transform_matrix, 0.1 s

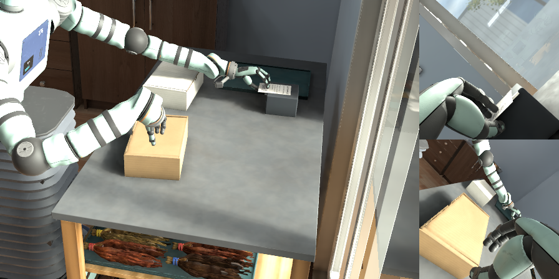R 528 -181 173, 2 17 -98, 9 98 17, 36, tips 13 15 104, 18 63 105, 3 63 105. L 790 394 77, 71 -1 -71, -71 1 -71, 14, tips 13 -25 104, 18 -51 106, 3 -52 106. Base. Camera 835 -1504 982, -10 85 -51, 99 15 4
right matrix: -0.996 0.086 0.016 0.528 0.087 0.981 0.173 -0.181 0.000 0.174 -0.985 0.173; gripper: 0.036; thumb: 0.013 0.015 0.104; index: 0.018 0.063 0.105; middle: 0.003 0.063 0.105
left matrix: -0.012 -0.707 0.707 0.790 -1.000 0.005 -0.012 0.394 0.005 -0.707 -0.707 0.077; gripper: 0.014; thumb: 0.013 -0.025 0.104; index: 0.018 -0.051 0.106; middle: 0.003 -0.052 0.106
base: 0.000 0.000 0.000

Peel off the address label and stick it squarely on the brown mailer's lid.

right matrix: -0.996 0.086 0.015 0.528 0.087 0.981 0.173 -0.181 0.000 0.174 -0.985 0.173; gripper: 0.035; middle: 0.003 0.064 0.105
left matrix: -0.012 -0.708 0.706 0.790 -1.000 0.005 -0.012 0.394 0.004 -0.706 -0.708 0.076; gripper: 0.008; thumb: 0.013 -0.029 0.104; index: 0.017 -0.050 0.105; middle: 0.003 -0.051 0.105
